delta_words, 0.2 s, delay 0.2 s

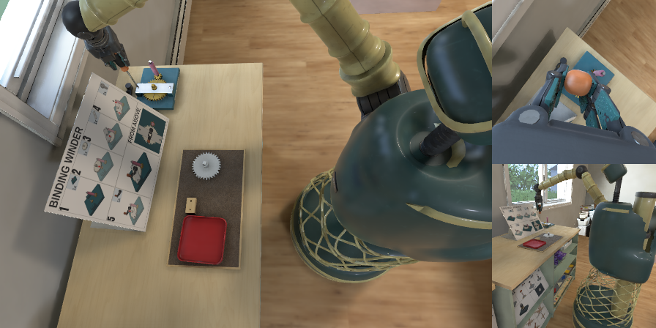R -479 709 667, -14 94 32, 94 2 34, 31. Base. Camera 1668, -7 93 37, 100 8 0

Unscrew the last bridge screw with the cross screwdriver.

R right 5 down 5 away 7 tipnear 1 ccw 50 tipright 1 close 31 B500500500
